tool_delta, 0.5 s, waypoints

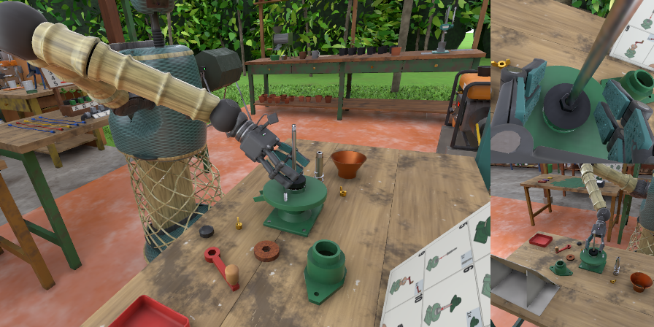R 100 318 630, 72 57 -39, -48 0 -88, 70. Base. Camera 453, -3 41 91, 100 8 0

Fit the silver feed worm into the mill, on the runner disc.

R491468442499500501472 B500500500
